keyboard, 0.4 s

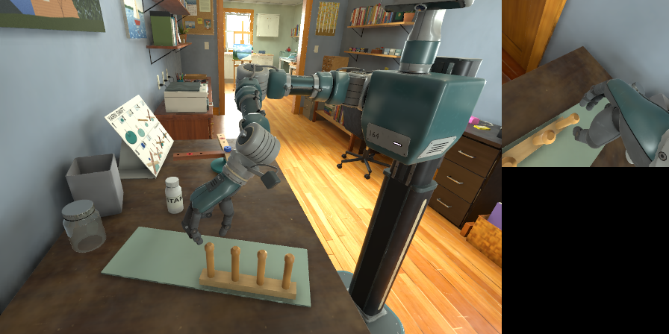R -77 384 419, -4 100 -2, -92 -5 -39, 38, tips 15 20 124, 23 73 125, 6 73 125, -10 40 66, -22 39 60. Base. Camera 1318, 1 46 89, 100 -3 0

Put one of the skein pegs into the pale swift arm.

> f1 s3
